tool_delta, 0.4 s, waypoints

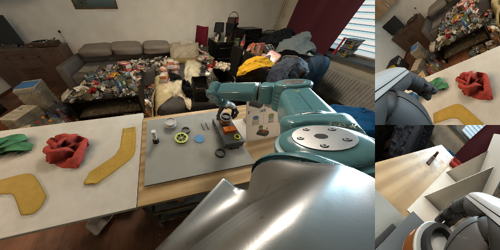R 228 492 567, 1 100 0, 97 -1 24, 79, tips 16 -1 124, 21 93 125, 4 94 126. L -456 68 55, 0 100 0, 67 0 -75, 96, tips 15 12 123, 21 -106 124, 4 -106 125. Head -42 45. Camera 594, 0 70 71, 100 0 0

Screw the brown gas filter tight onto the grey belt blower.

R500497500501500398501t500500500i500501500m500501500 L500500500500500500500 E500500
